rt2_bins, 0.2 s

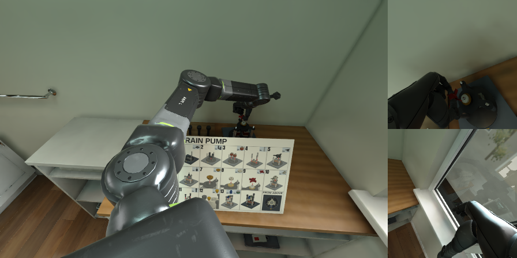R 443 -211 1308, 0 0 -100, 100 0 0, 96, tips 15 -12 123, 21 106 124, 4 106 125, -13 107 122, -28 104 102. L 540 570 993, -1 0 -100, -22 -98 0, 4, tips 18 -33 107, 18 -58 108, 6 -45 64, -10 -42 57, -22 -41 52. Base. Head 65 41. Camera 29 78 1487, 32 69 -65, 91 -42 0

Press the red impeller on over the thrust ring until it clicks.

0 128 128 128 128 128 128 0 128 128 128 128 128 128 128 128 128 128 128 128 128 128 128 134 126 117 129 127 125 255 128 128 128 128 128 128 128 128 128 128 128 128 128 128 128 128 128 128 128 128
